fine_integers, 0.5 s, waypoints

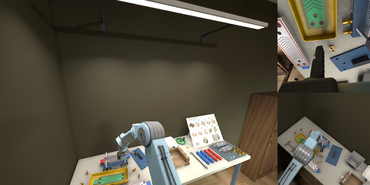R 610 106 111, 1 1 -100, 100 0 1, 67. Base. Camera 30 159 773, 94 -27 -21, -28 -96 0
60966,10570,11068,-22211,-22213,-121,6716,0,0,0

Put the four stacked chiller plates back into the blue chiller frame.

51039,6076,7298,-22146,-22273,124,6771,-4,1,-4
